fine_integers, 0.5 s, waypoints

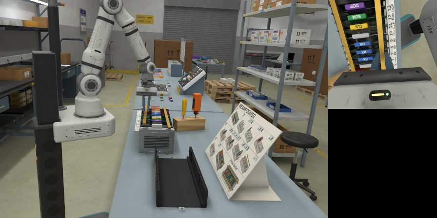R 353 -57 160, -9 -18 -98, -90 44 0, 13. Base. Camera -250 -1379 549, 46 85 -26, 88 -46 5
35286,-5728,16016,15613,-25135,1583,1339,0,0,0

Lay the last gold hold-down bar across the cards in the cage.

35264,-5799,15194,15782,-25040,1608,23,16,0,1
